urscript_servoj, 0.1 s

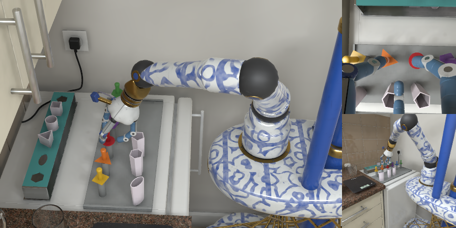R joints 101 -41 91 122 67 46 74, 523 73 1003, 45 2 -89, -43 -87 -23, 49, tips 0 -32 147, 28 16 147, -28 16 147. Torso joints 523. Base. Camera 278 1157 2091, 4 -74 -68, -100 -6 0
servoj([1.7684, -0.7146, 1.5936, 2.1224, 1.1662, 0.7951, 1.2989])
rq_move(167)
set_thumb([0.000, -0.032, 0.147])
set_index([0.028, 0.016, 0.147])
set_middle([-0.028, 0.016, 0.147])
set_torso([0.523])
set_base([0.000, 0.000, 0.0000])

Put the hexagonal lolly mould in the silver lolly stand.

servoj([1.5272, -0.6988, 1.4553, 2.2975, 1.1622, 0.7359, 1.3101])
set_middle([-0.029, 0.017, 0.147])
